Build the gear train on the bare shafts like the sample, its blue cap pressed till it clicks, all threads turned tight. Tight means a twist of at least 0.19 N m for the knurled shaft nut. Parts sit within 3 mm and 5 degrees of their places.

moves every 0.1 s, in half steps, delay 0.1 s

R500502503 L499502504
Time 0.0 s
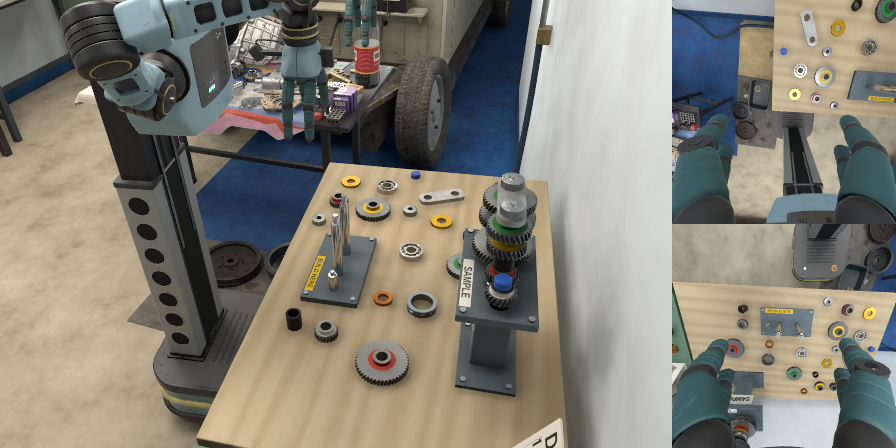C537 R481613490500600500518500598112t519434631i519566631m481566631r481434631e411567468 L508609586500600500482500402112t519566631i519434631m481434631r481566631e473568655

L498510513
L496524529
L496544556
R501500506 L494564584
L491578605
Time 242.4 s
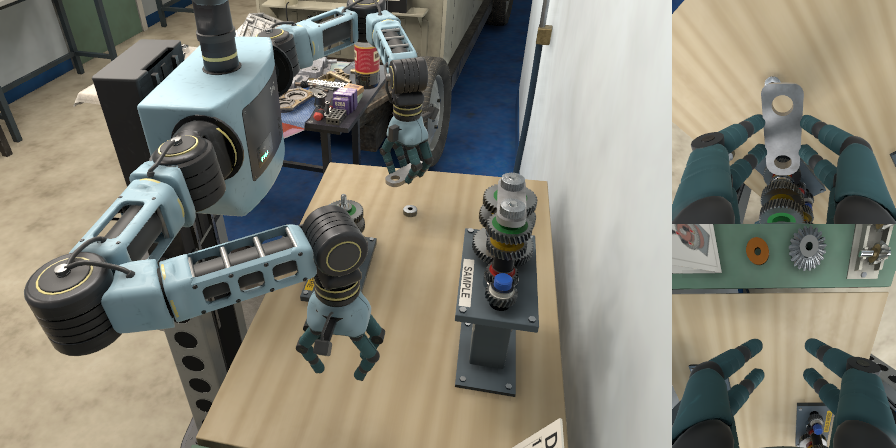C537 R495664394500600500403500523043t519470631i519529631m481530631r481470631e422613376 L528667527501600500568499426034t519523631i519473631m481474631r481524631e513608605

L405452402500444503500
L404452404499444502500
L404454404499448502500
L404456404499452502500
L406464405499458502500
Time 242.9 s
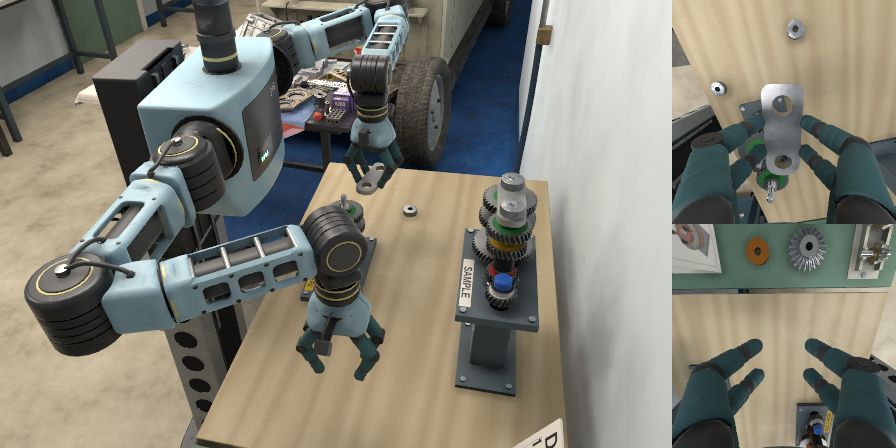C537 R495664394500600500403500523043t519470631i519529631m481530631r481470631e422613376 L509657508502600500590499456034t519523631i519473631m481474631r481524631e524601587

L411478411499464502500
L430500430498472503500
L451520452498482503500
L474524474
L488518489499496502500
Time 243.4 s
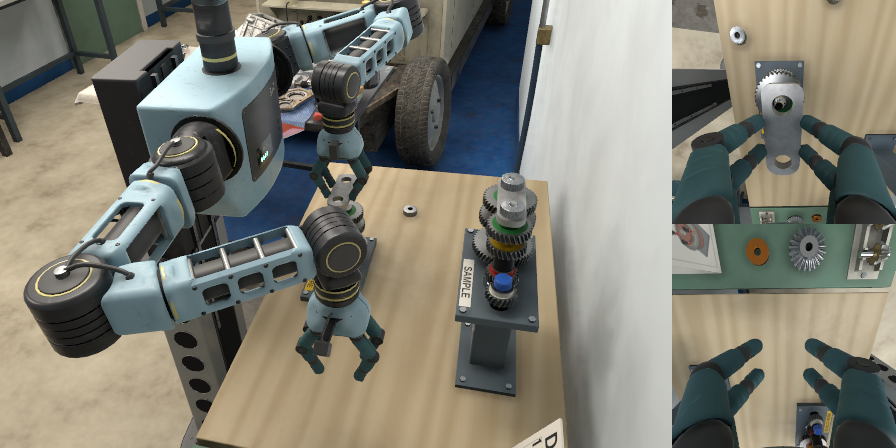C537 R494664394500600500403500523043t519470631i519529631m481530631r481470631e422613376 L495655493501600501597499476034t519523631i519473631m481474631r481524631e529595564

hold
hold
hold
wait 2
L504512501499502502500
L504522501500504500500e499498477
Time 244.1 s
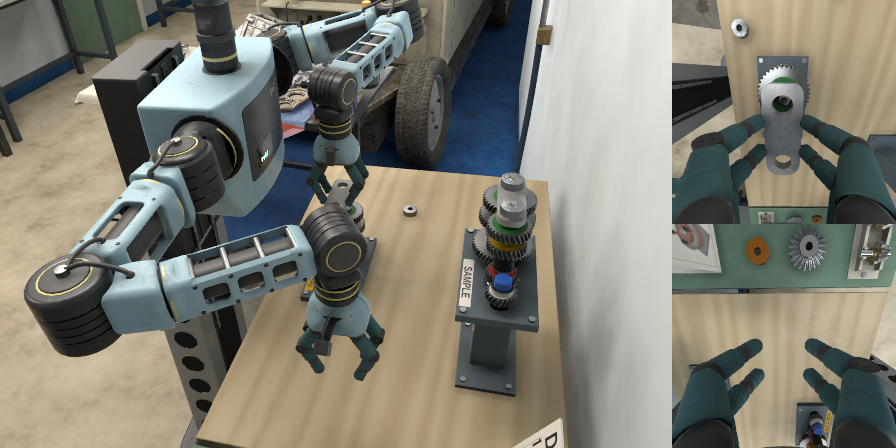C537 R495664394500600500403500523043t519470631i519529631m481530631r481470631e422613376 L493657492500600500597500477034t519523631i519473631m481474631r481524631e529596561

L504530501
L504534501500502500500
L504536501
L503540502
L503538502
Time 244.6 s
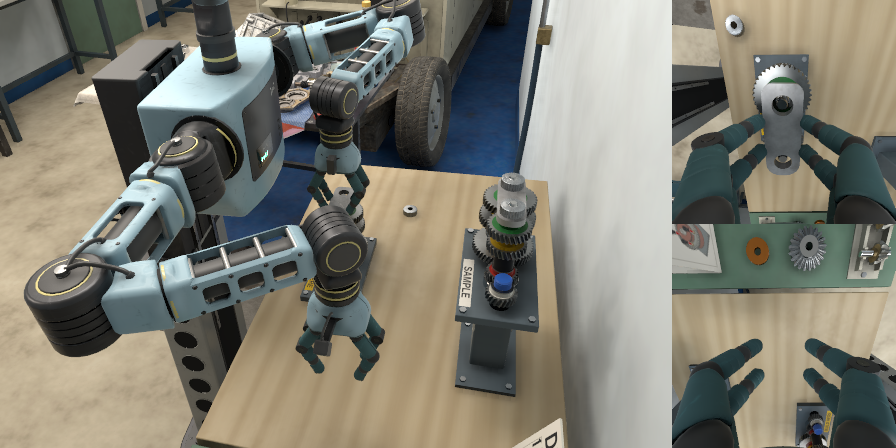C537 R494664394500600500403500523043t519470631i519529631m481530631r481470631e422613376 L494662491500600500597500475034t519523631i519473631m481474631r481524631e530597560

L502534504
L502522501
hold
L503506502
hold
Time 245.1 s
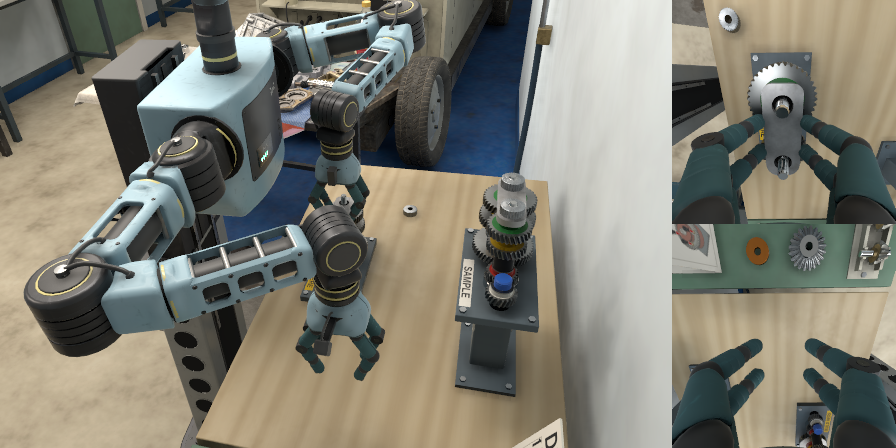C537 R494664394500600500403500523043t519470631i519529631m481530631r481470631e422613376 L494667491500600500597500475034t519524631i519473631m481474631r481524631e530600560

hold
L503504502t500492498i500513497m500513497r500488497
L503502502t500499500i500499500m500499500r500499500
L503498502t500502500i500498500m500498500r500502500
L503492502t500504500i500496500m500496500r500504500
L503474502t500509500i500493500m500493500r500509500
L504452505t500509500i500493500m500493500r500509500
L512430514t500506500i500496500m500496500r500506500
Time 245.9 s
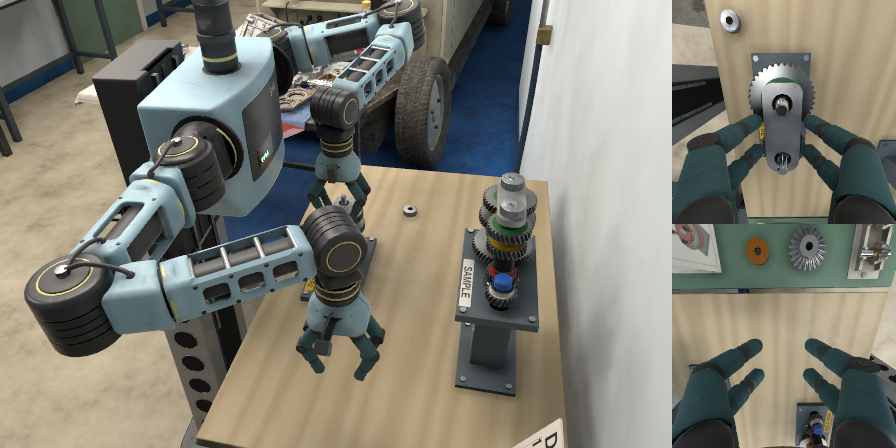C537 R495664394500600500403500523043t519470631i519529631m481530631r481470631e422613376 L494665491500600500597500475046t519530631i519468631m481468631r481530631e530599560

L522420528i500499500
L538440550
L553470570
L566512587
L574542595
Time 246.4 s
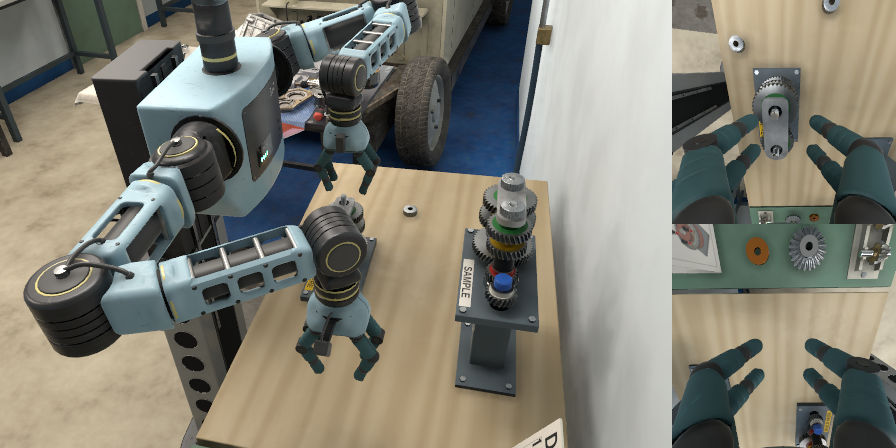C537 R494664394500600501403500523043t519470631i519529631m481530631r481470631e422613376 L499653499500600500597499475052t519534631i519465631m481466631r481534631e528595570

L575564598
L575572598
L573578597
L573582594
L569590592
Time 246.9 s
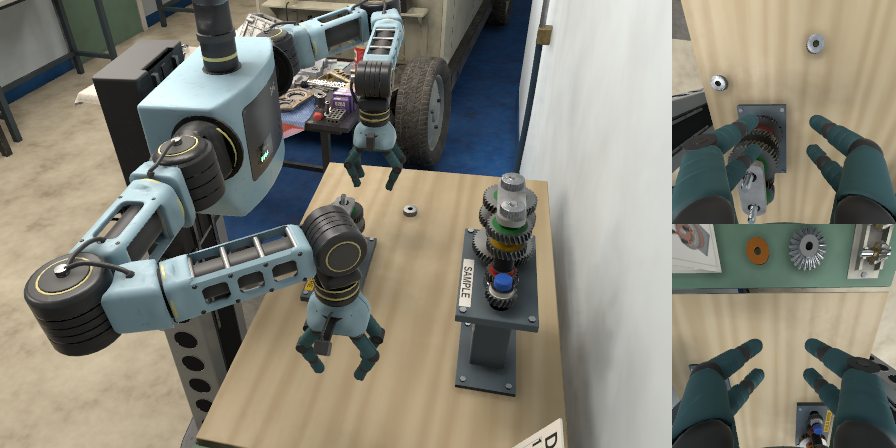C537 R494664394500600500403500523043t519470631i519529631m481530631r481470631e422613376 L512664516500600499597500475052t519534631i519465631m481466631r481534631e521604593

L565598584
L556610573e469532539
L544616559
L530606541
L518588526
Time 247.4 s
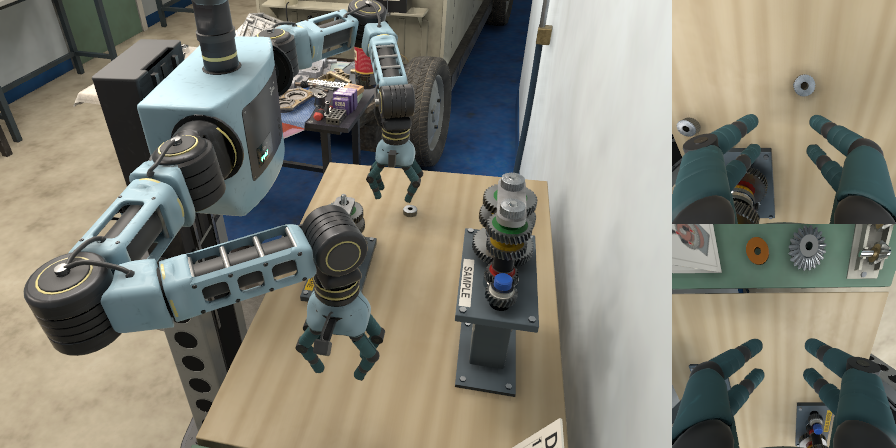C537 R494664394500600500403500523043t519470631i519529631m481530631r481470631e422613376 L525685532500600500597500475052t519534631i519465631m481466631r481534631e512612606

L511558513
hold
hold
hold
hold
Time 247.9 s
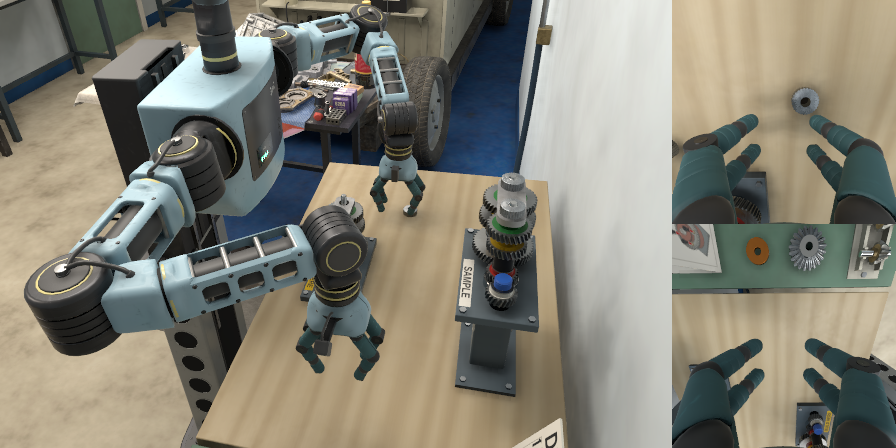C537 R495664394500600500403500523043t519470631i519529631m481530631r481470631e422613376 L526694534500600500597500475052t519534631i519465631m481466631r481534631e512616606

B499500500
L503504502 B492499500
B479496500
B464493500
B452491500
L493498503 B444490500
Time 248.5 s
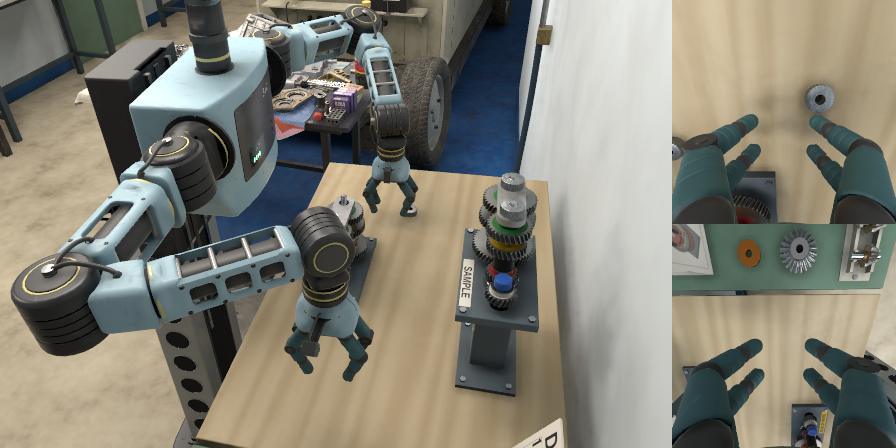C537 R488664394500600500403500523043t519470631i519529631m481530631r481470631e414613376 L519695534500600500597500475052t519534631i519465631m481466631r481534631e504616606

B440489500
B440489500
B445490500
B455491500
B468494500
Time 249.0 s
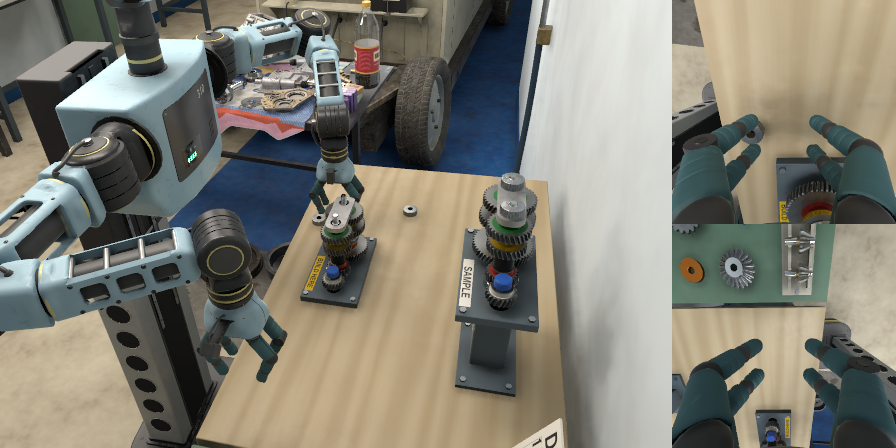C537 R459664394500600500403500523043t519470631i519529631m481530631r481470631e383613377 L491694534500600500597500475052t519534631i519465631m481466631r481534631e474616606

B483497500
hold
hold
hold
hold
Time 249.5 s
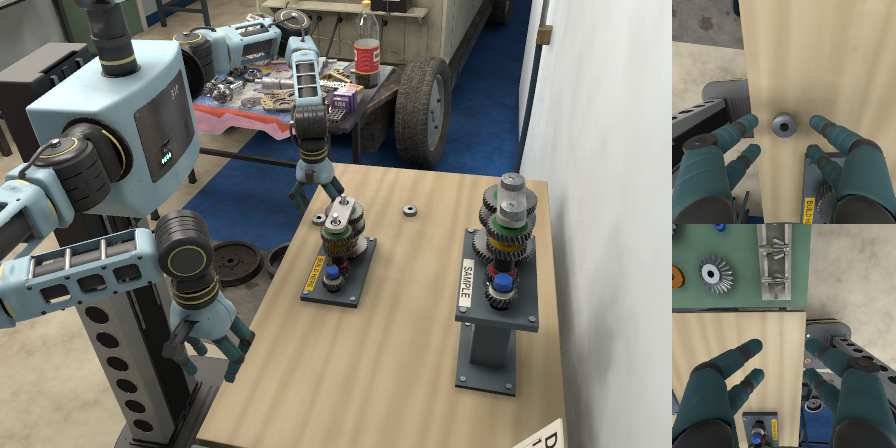C537 R448664395500600500403500523043t519470631i519529631m481530631r481470631e374613377 L480694534500600500597500475052t519534631i519465631m481466631r481534631e465616606

hold
hold
hold
hold
L497510500t500495500i500505500m500505500r500495500
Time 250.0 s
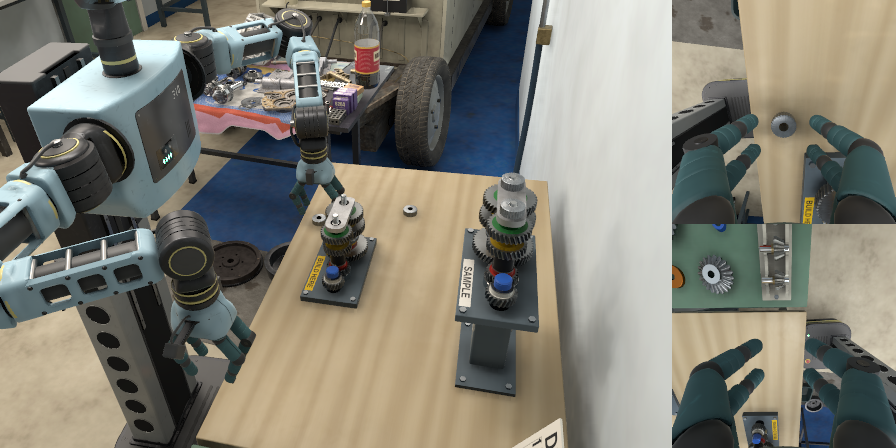C537 R448664395500600500403500523043t519470631i519529631m481530631r481470631e374613377 L480694534500600500597500475052t519534631i519465631m481466631r481534631e465616606

L493518500
L491526499t500495500i500505500m500505500r500495500
L493526500t500495500i500505500m500505500r500495500
L496524499t500495500i500505500m500505500r500495500
L497522500t500495500i500505500m500505500r500495500
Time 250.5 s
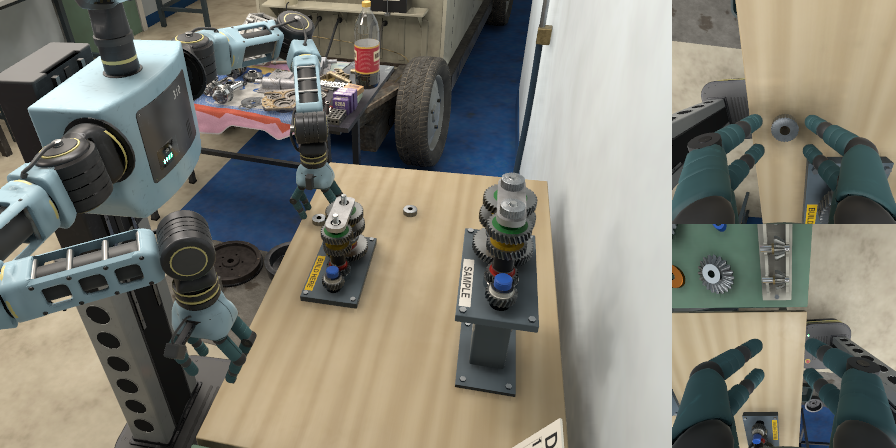C537 R448664395500600500403500523043t519470631i519529631m481530631r481470631e374613377 L479698534500600500597500475042t519529631i519470631m481471631r481529631e466617605

L499518502t500495500i500505500m500505500r500495500
L499514502t500495500i500505500m500505500r500495500
Lt500495500i500505500m500505500r500495500
Lt500495500i500505500m500505500r500495500
Lt500496500i500505500m500505500r500495500
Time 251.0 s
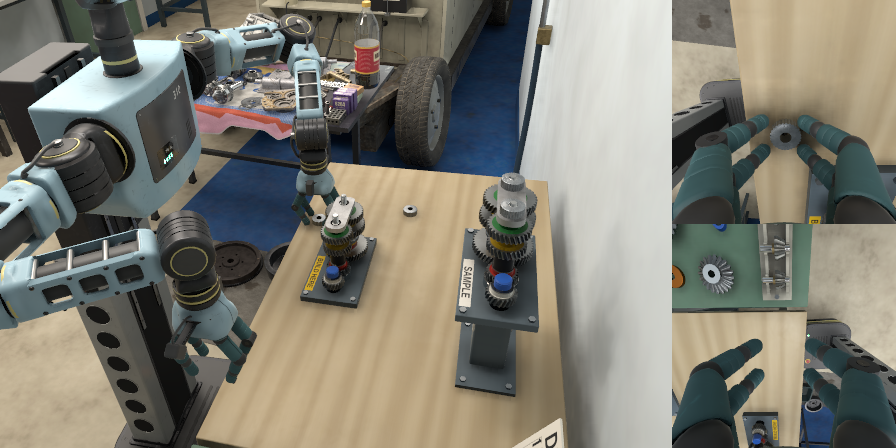C537 R448664395500600500403500523043t519470631i519529631m481530631r481470631e374613377 L479701534500600500597500475027t519521631i519477631m481478631r481522631e467618604

L497500500t500496500i500505500m500505500r500495500
Lt500495500i500505500m500505500r500495500
Li500505500m500505500r500495500
Lt500495500i500505500m500505500r500495500
Lt500501500i500501500m500505500r500498500
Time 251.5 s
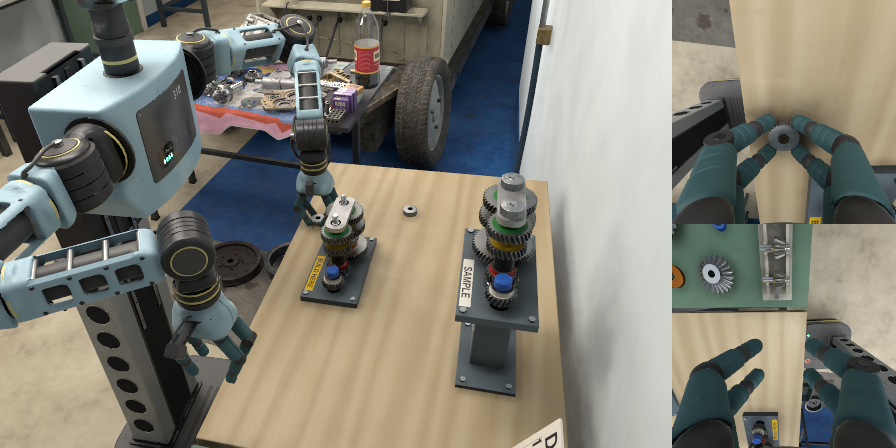C537 R448664395500600500403500523043t519470631i519529631m481530631r481470631e374613377 L479702534500600500597500475015t519515631i519484631m481484631r481515631e467619604

Lt500498499i500504499m500503499r500497499
Lt500494497i500510496m500509496r500491496
Lt500490496i500515494m500513494r500485494
Lt500492497i500512495m500510495r500488495
Lm500509496r500490496
L499496502
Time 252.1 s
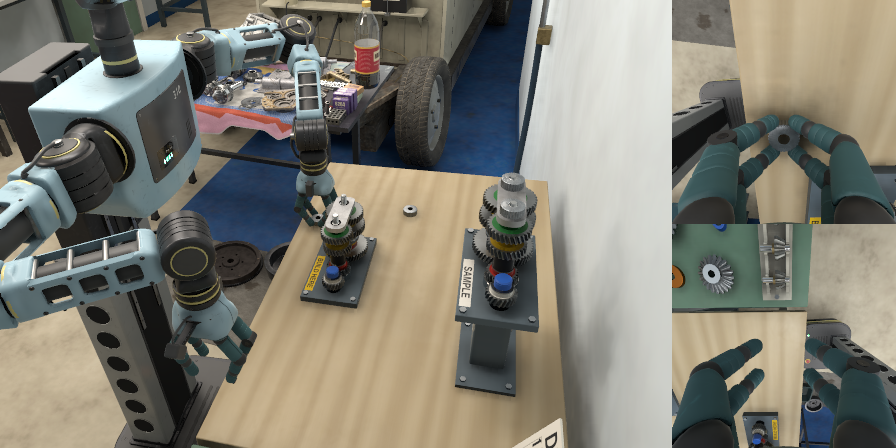C537 R448664395500600500403500523043t519470631i519529631m481530631r481470631e374613377 L479702534500600500597500475009t519512630i519487631m481488630r481512630e467619604

L499484502
L500466500500498500500
L501434496500488500500
L505408489500472500500
L511392478500450500500i500512495m500510496r500489496
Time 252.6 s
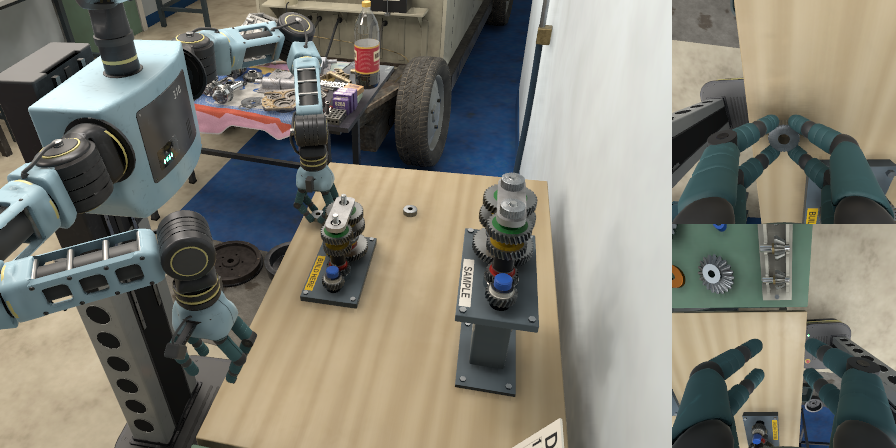C537 R448664395500600500403500523043t519470631i519529631m481530631r481470631e374613377 L479697534500600500597500476009t519512630i519487631m481488630r481512630e466617605

Re501500498 L516390467500430500500t499492497i500513494m500512495r500488495e517460483
L519398457500418500500t499491497i500515494m500513495r500486494e527462470
L522408452500412500500e532462459
L523420448499410502500i500515494e534468453
L525426444499408502500m500513494e535468449
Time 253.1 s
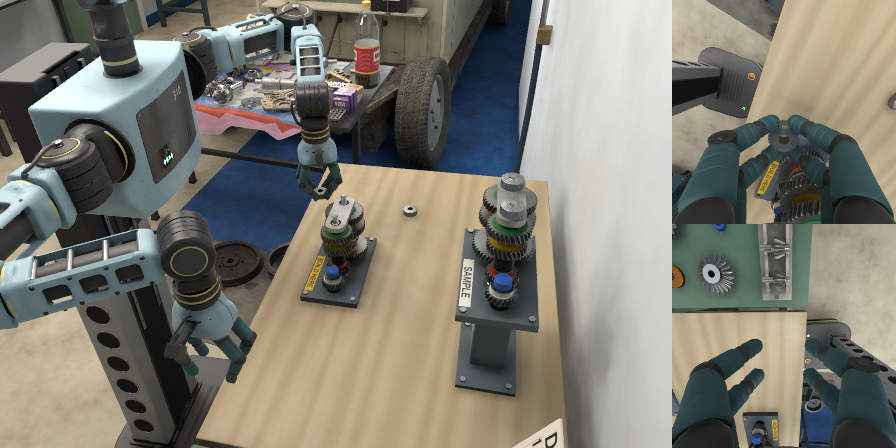C537 R448664395500600500403500523043t519470631i519529631m481530631r481470631e374613377 L482679528501600500599499514008t519512630i519488630m481489630r481511630e469610602

L528432441500408500500
L530434438500408500500
L532436435500408500500
L533434430498410499500
L537438425498416499500
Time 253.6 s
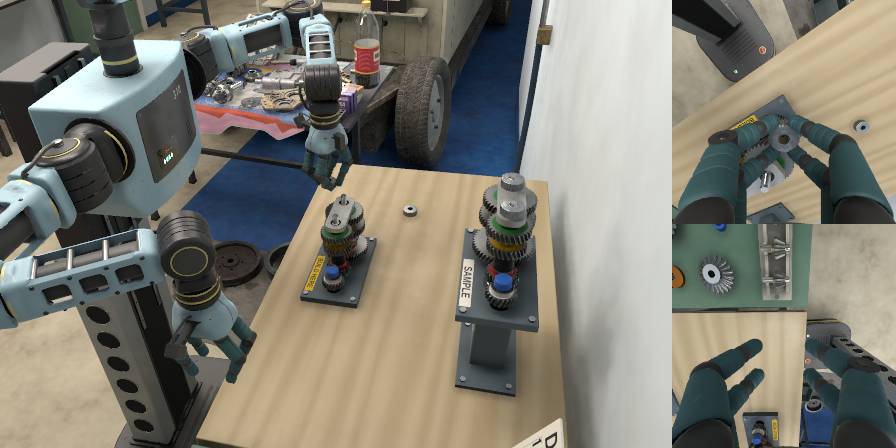C537 R448664395500600500403500523043t519470631i519529631m481530631r481470631e374613377 L488663515500600501567500574008t519511630i519488631m481489630r481511630e476604591

L537448425498426499500
L530472438498446499500
L520498455498466499500
L509510477498482499500
L504512491
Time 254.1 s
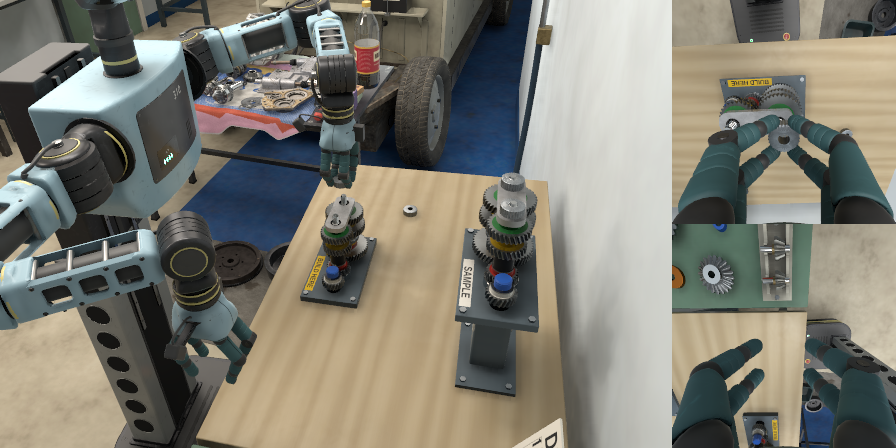C537 R448664394500600500403500523043t519470631i519529631m481530631r481470631e374613377 L495655502500600501527500596008t519511630i519488631m481489630r481511630e481600577

hold
hold
hold
hold
hold
L498498503
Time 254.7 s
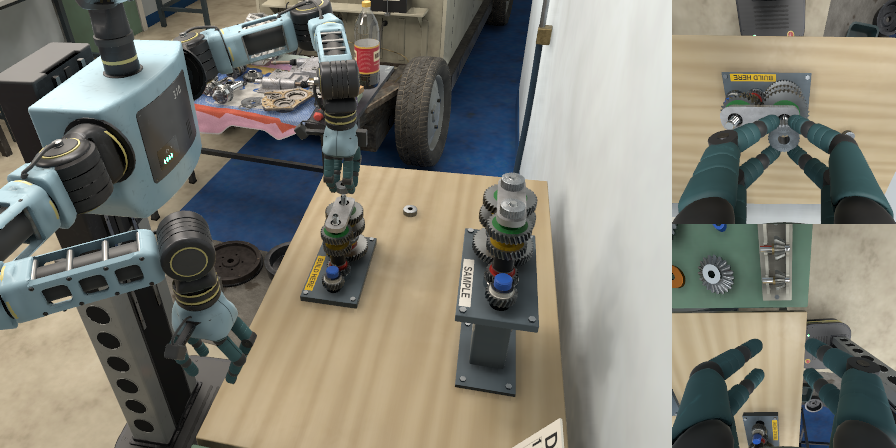C537 R448664394500600500403500523043t519470631i519529631m481530631r481470631e374613377 L496657500500600500523500597008t519511630i519488631m481489630r481511630e481601576

L495496504
L495494504
hold
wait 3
L498506503
L498512503
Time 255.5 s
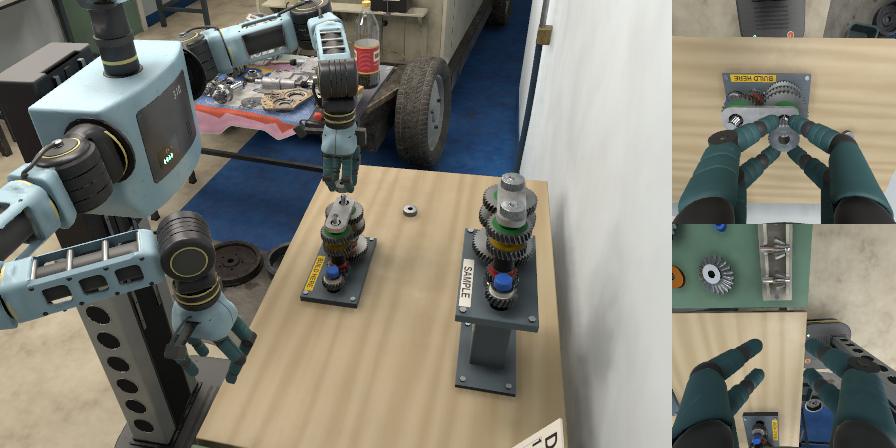C537 R448664394500600500403500523043t519470631i519529631m481530631r481470631e374613377 L495656500500600500523500597008t519511630i519488631m481489630r481511630e481600576

L498518503
L500518503
L499514502
L497508500
L494504501
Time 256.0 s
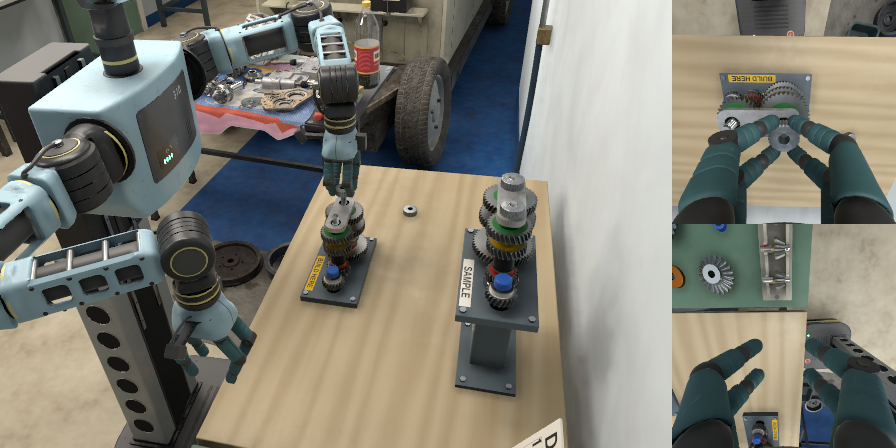C537 R448664394500600500403500523043t519470631i519529631m481530631r481470631e374613377 L495659500500600500523500597008t519511630i519488631m481489630r481511630e481602576

L493502503
L494500505
L497500508
hold
L502500504
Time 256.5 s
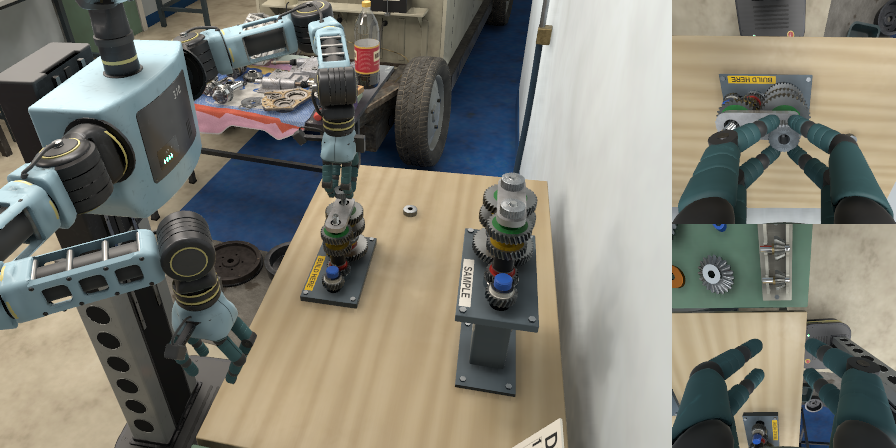C537 R448664394500600500403500523043t519470631i519529631m481530631r481470631e374613377 L495660500500600500523500597008t519511630i519488631m481489630r481511630e481602576

hold
L503500500
L500504500
L497508500
L496512502
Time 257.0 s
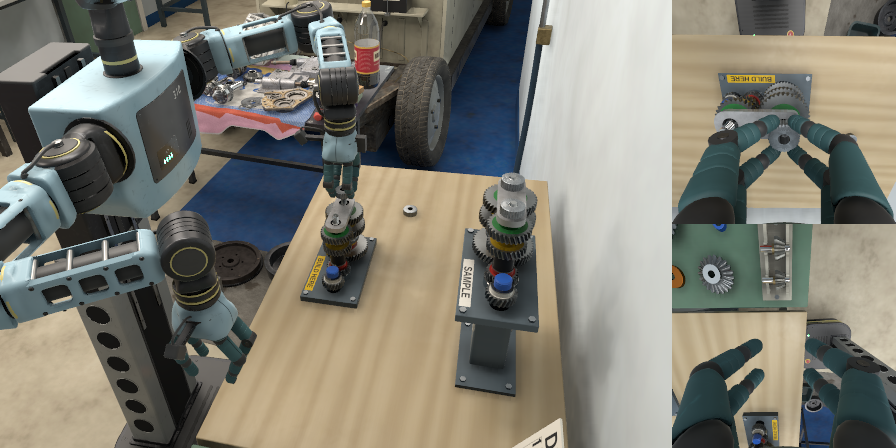C537 R448664394500600500403500523043t519470631i519529631m481530631r481470631e374613377 L495660500500600500523500597008t519511630i519488631m481489630r481511630e481602576

L496512502
hold
hold
hold
hold
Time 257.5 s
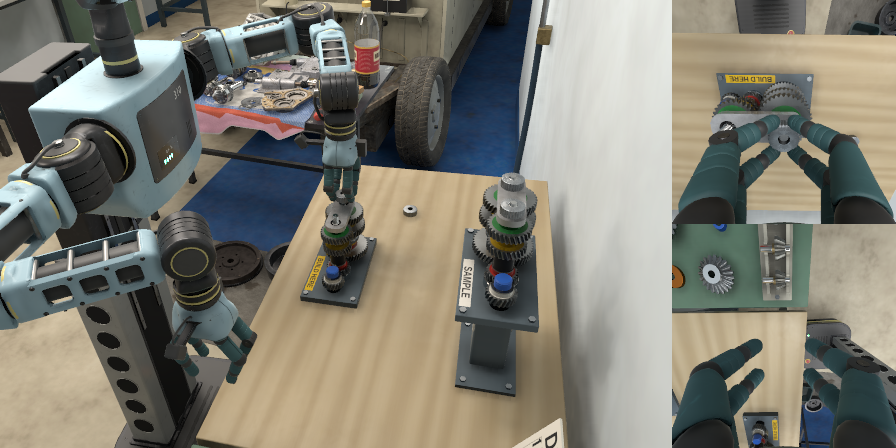C537 R449664394500600500403500523043t519470631i519529631m481530631r481470631e374613377 L495662500500600500523500597007t519511630i519488630m481489630r481511630e482603576

L498500503500546500500
L498498503500590500500e501498496
L498498503500628500500
L495498504500644500500
L495498504500648500500
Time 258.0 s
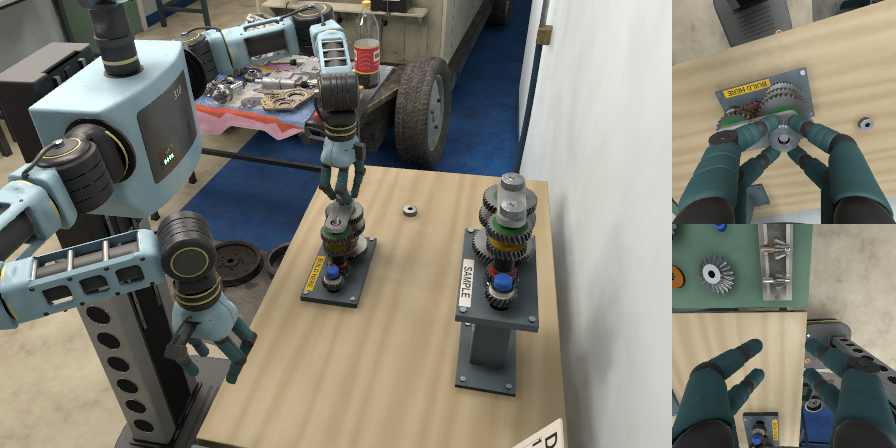C537 R449664394500600500403500523043t519470631i519529631m481530631r481470631e374613377 L495662500500600500556500583006t519511630i519488630m481489630r481512630e482603576

L495498504498650499500
L495496504498650499500
L495496504498652499500
L496496505500652500500
L496496505500650500500i501513494m501512495r501486494e500500500
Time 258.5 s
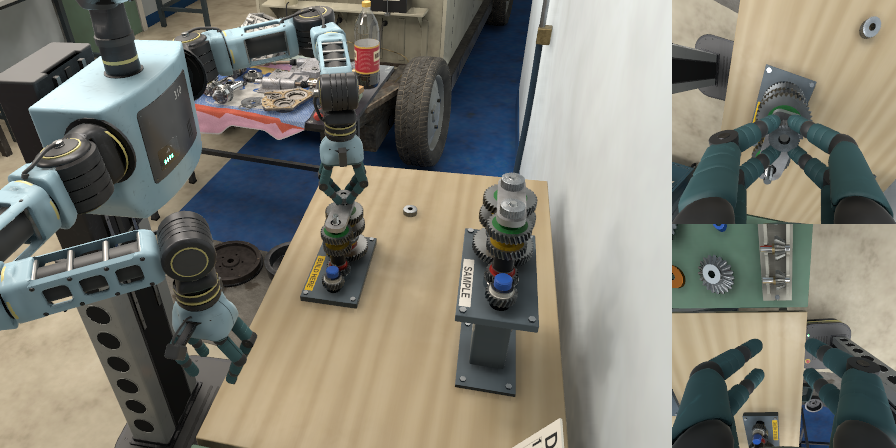C537 R449664394500600500403500523043t519470631i519529631m481530631r481470631e374613377 L495663500500600500600500497006t519511630i519489630m481489630r481512630e482605576

L496496505500650500500
L495496504500650500500i501513494m501512495r501485493
L496496502498650499500
L496496502498650499500
L495496504498650499500
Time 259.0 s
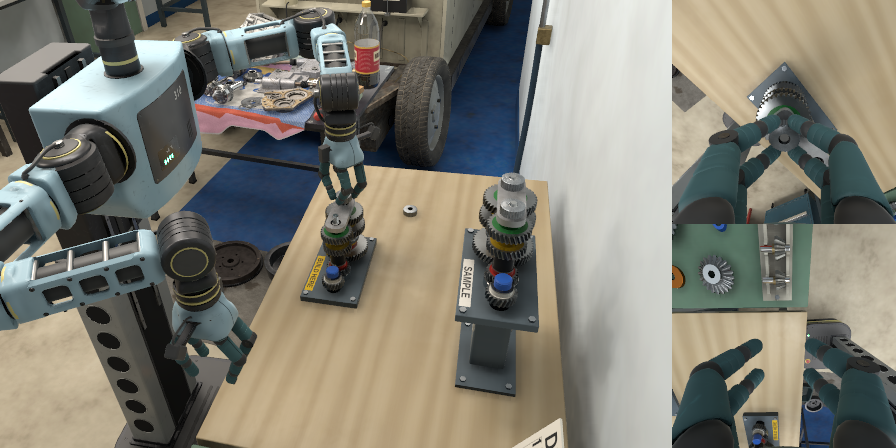C537 R449664394500600500403500523043t519470631i519529631m481530631r481470631e374613377 L495663500500600500550500413007t519511630i519489630m481489630r481512631e482606576

L495496504500650500500
L496496502500652500500
L496496502500652500500i501514494m501512495r501486493
L495496504500650500500i501514494m501512495r501486494e500498500
L496496505500650500500t499492496i501514493m501512494r501486493
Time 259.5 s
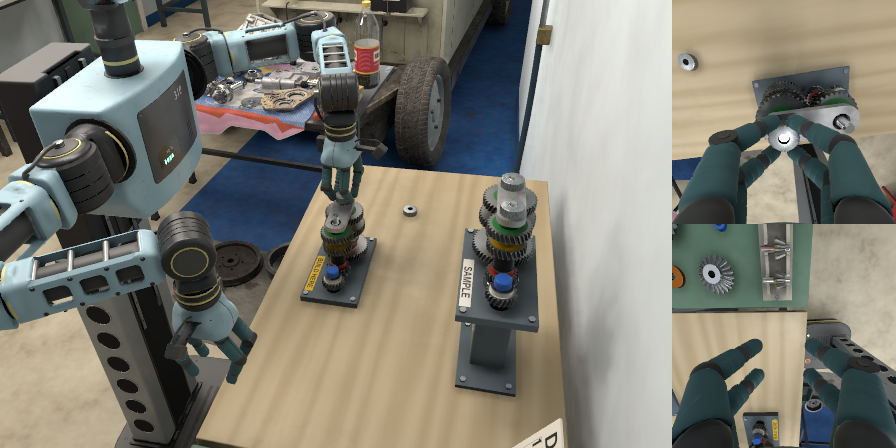C537 R449664394500600500403500523043t519470631i519529631m481530631r481470631e374613377 L495663500500600500452500412007t519511630i519488630m481489630r481511630e482607576

L496496505500650500500i501514493m501512494r501486493
L496496505500650500500i501514493m501512494r501486493
L496496505500650500500i501514494m501512495r501487494
L498496503500650500500i501515493m501513494r501487494
L498494503500652500500i501515493m501513494r501487494
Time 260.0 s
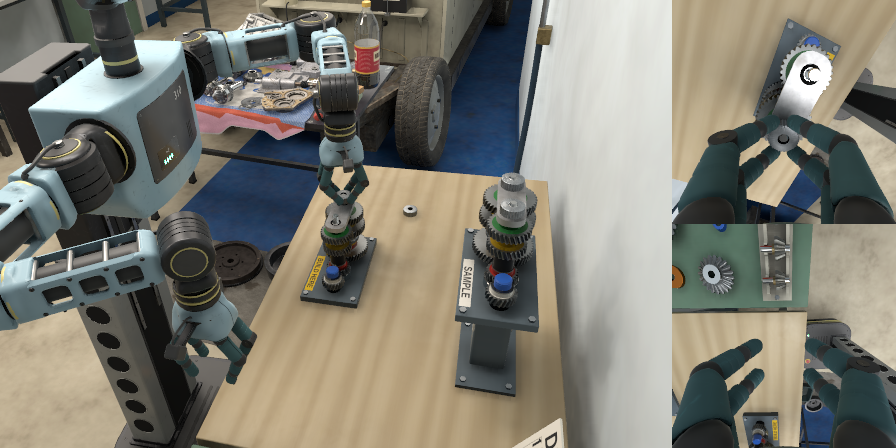C537 R448664394500600500403500523043t519470631i519529631m481530631r481470631e374613377 L495663500500600500400500494007t519511630i519488630m481489630r481511630e482608576

L498494503500652500500i501515493m501513494r501487494
L496494502500650500500i501515493m501513494r501487494
L496494502500642500500i501515493m501513494r501487494e500498500
L496494502500604500500i501515493m501513494r501487494
L496494502500560500500i501515493m501513494r501487494
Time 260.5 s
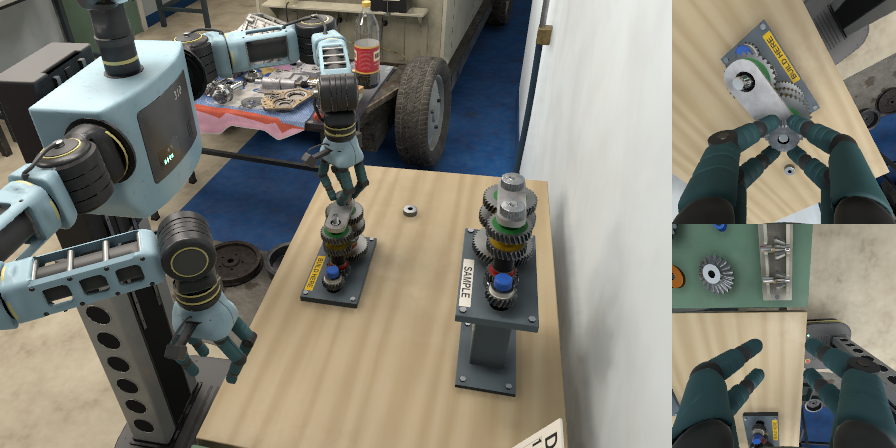C537 R449664394500600500403500523043t519470631i519529631m481530631r481470631e374613377 L495663500500600500435500576006t519511630i519488630m481489630r481511630e482609576

Li501515493m502513494r501487494
Li502515493m502513494r502487494
Li502515493m502513494r502487494
L496494502500500500500i502515493m502513494r502487494
Li502515493m502513494r502487494
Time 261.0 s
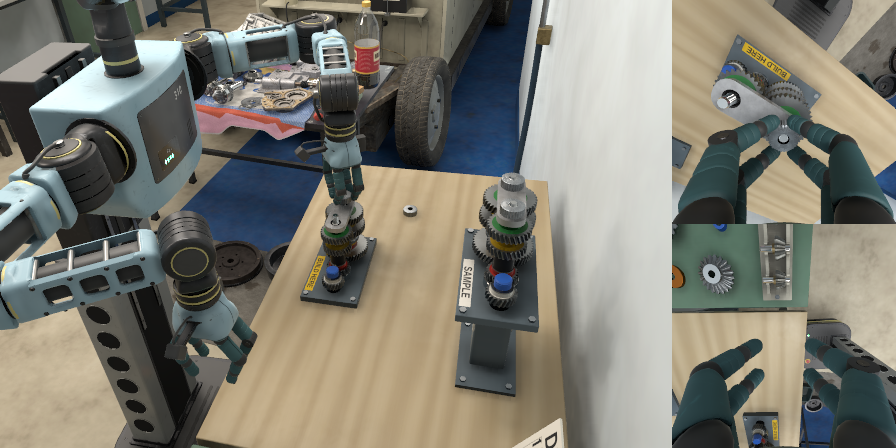C537 R449664394500600500403500523043t519470631i519529631m481530631r481470631e374613377 L495663500500600500466500594006t519511630i519488630m481489630r481511630e482609576

Li502515493m502513494r502487494
L496498502i502515493m502513494r502487494
Li502515493m502513494r502487494
Li502515493m502513494r502487494
Lt499493497i502515493m502513494r502487494
L498498503500500500500i502515493m502513494r502487494
Li502515493m502513494r502487494
Li502515493m502513494r502487494
Li502515493m502513494r502487494
Li502515493m502513494r502487494
Li502515493m502513494r502487494
Li502515493m502513494r502487494
Li502515493m502513494r502487494
Lt499494498i502512495m502511496r502489496
L498496503500498500500t500498499i501505498m501504498r501496498
L496494502500494500500t500501500i500499500m500499500r500501500
L496494502500492500500t500503500i500497500m500497500r500503500
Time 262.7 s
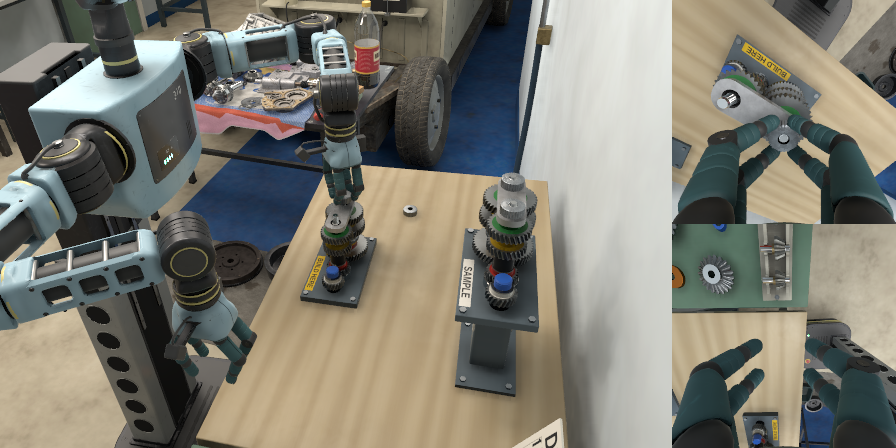C537 R448664394500600500403500523043t519470631i519529631m481530631r481470631e374613377 L495663500500600500466500594008t519511630i519487630m481488630r481512630e482609576

L496496502500488500500t500505500i500496500m500496500r500505500
L496496502500456500500t500507500i500494500m500494500r500507500
L496498502500416500500t499507501i500493500m500493500r500507500
L498498503500384500500t499504501m500494500
L499500502500368500500i500498500m500497500
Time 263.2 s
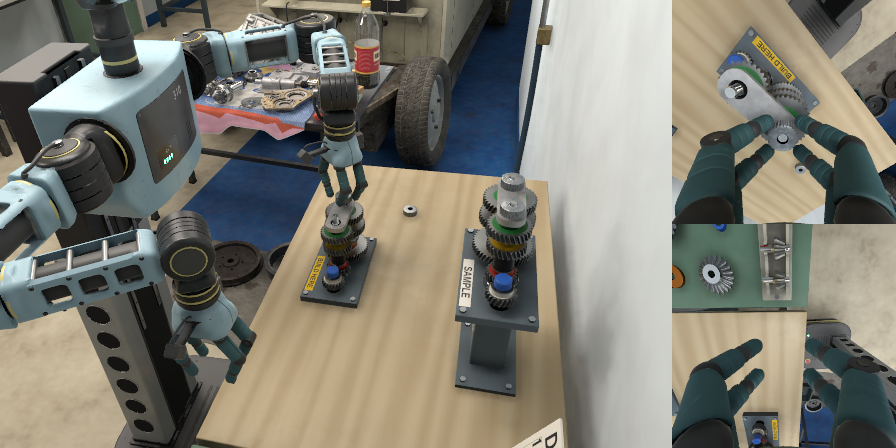C537 R448664394500600500403500523043t519470631i519529631m481530631r481470631e374613377 L495662500500600500441500581023t519519630i519480631m481481631r481519630e482608576

L500500503500362500500m500500501r500500501
L500500503500360500500m500501500
L498498503498358499500e499490502
L498498503498358499500
L498498503500358500500
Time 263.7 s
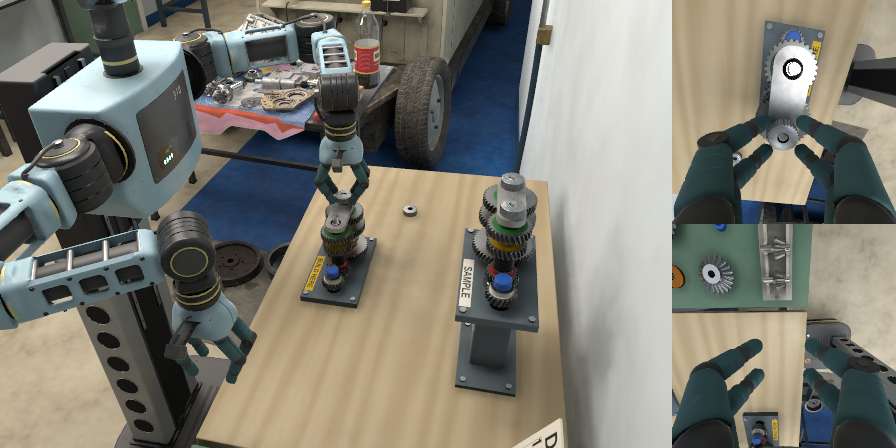C537 R448664394500600500403500523043t519470631i519529631m481530631r481470631e374613377 L495662500500600500400500500025t518520631i519479631m481480631r481520631e482608576

L498498503500358500500
L498500503500358500500
L499500502500360500500
L499500502500360500500
L498498503500360500500
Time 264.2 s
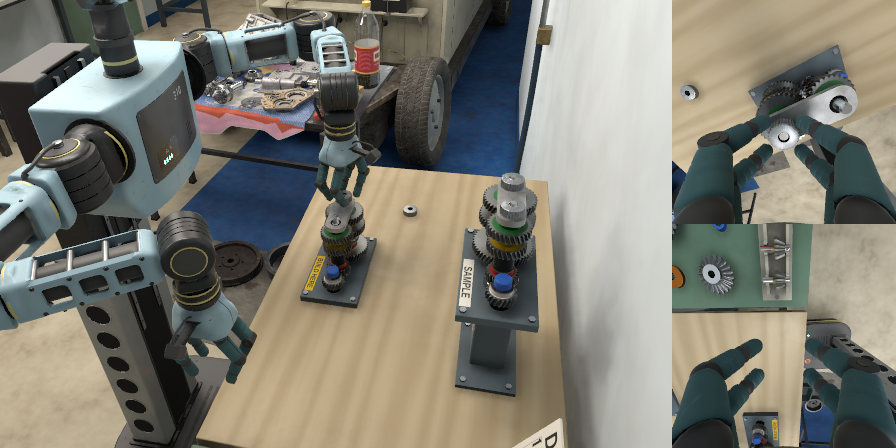C537 R448664394500600500403500523043t519470631i519529631m481530631r481470631e374613377 L495662500500600500443500418025t518520631i519479631m481480631r481520631e482607576

L498498503500358500500
L498498503500358500500e500488497
L499500502500358500500
L499500502500358500500
L499498502500358500500
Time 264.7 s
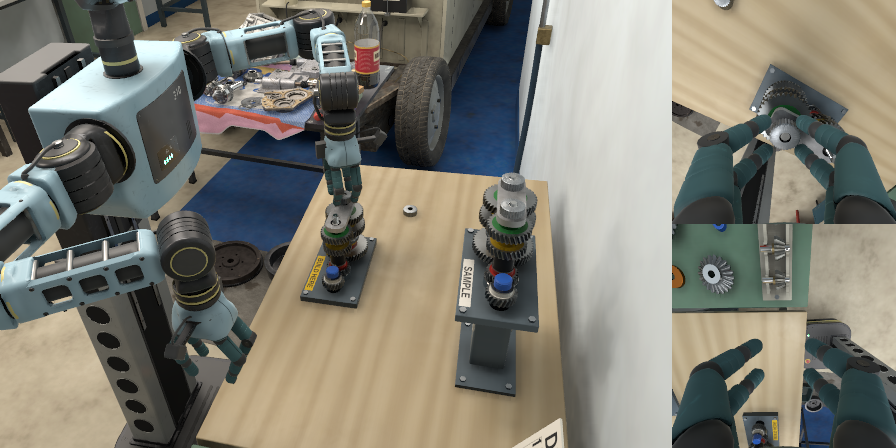C537 R448664394500600500403500523043t519470631i519529631m481530631r481470631e374613377 L495662500500600500535500406025t518520631i519479631m481480631r481520631e482606576

L498498503500360500500
L498498503500360500500
L498500503500360500500
L499500502500358500500
L499500502500358500500
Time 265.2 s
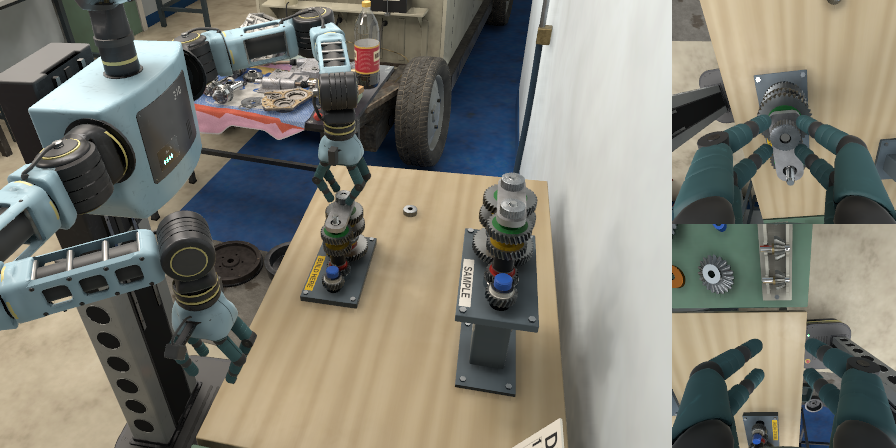C537 R448664394500600500403500523043t519470631i519529631m481530631r481470631e374613377 L495662500500600500597500475025t518520631i519479631m481480631r481520631e482605576

L499498502500358500500
L498498503500358500500e500488497
L498498503500358500500
L498500503500364500500
L499500502499398502500
